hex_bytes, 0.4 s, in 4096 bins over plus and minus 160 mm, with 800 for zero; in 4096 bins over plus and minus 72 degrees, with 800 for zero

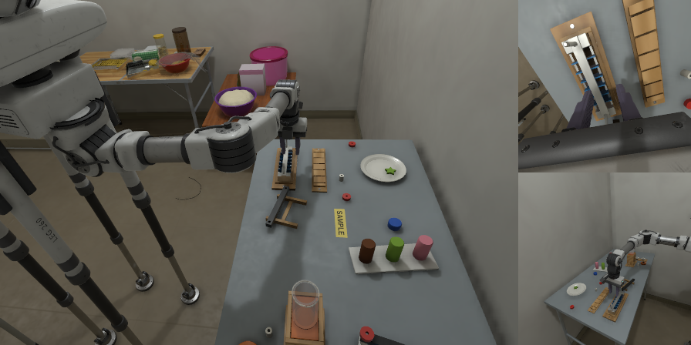R 54 647 861, 3 100 1, 97 -3 -23, 37. Base. Camera 736, -6 65 76, 100 9 0

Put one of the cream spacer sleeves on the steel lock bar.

7A5A9B83B79D87D9A6A99800800800
